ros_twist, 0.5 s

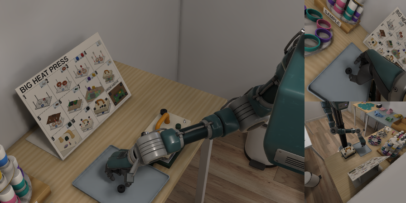R 502 57 57, 1 0 -100, 100 5 1, 23, tips 15 20 124, 15 73 126, 6 43 74, -10 40 66, -22 39 60. Base. Camera 72 631 1024, 35 -66 -66, -88 -47 -1

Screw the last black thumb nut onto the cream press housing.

twist: {linear: {x: -0.003, y: -0.002, z: -0.043}, angular: {x: 0.00, y: 0.00, z: 0.00}}
gripper: {position: 0.023}
thumb: {thumb_x: 0.000, thumb_y: 0.000, thumb_z: 0.000}
index: {index_x: 0.000, index_y: 0.000, index_z: 0.000}
middle: {middle_x: 0.000, middle_y: 0.000, middle_z: 0.000}
ring: {ring_x: 0.000, ring_y: 0.000, ring_z: 0.000}
little: {little_x: 0.000, little_y: 0.000, little_z: 0.000}
cmd_vel: {linear: {x: 0.000, y: 0.000}, angular: {z: 0.000}}
